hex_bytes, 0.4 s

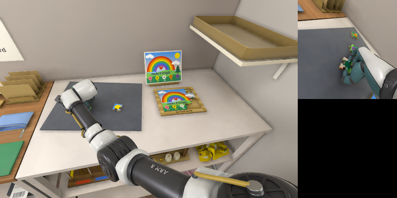R -297 573 529, 0 100 -1, -50 1 87, 23, tips 17 20 107, 17 73 108, 7 44 66, -9 40 59, -21 40 54. Base. Head -35 38. Camera 579, 4 68 73, 100 -5 0

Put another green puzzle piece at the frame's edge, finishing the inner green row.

7447A96AE7F07F58ACEA780080080080080080080080D7ED7F48097FD7FD80D7E9800800800800800
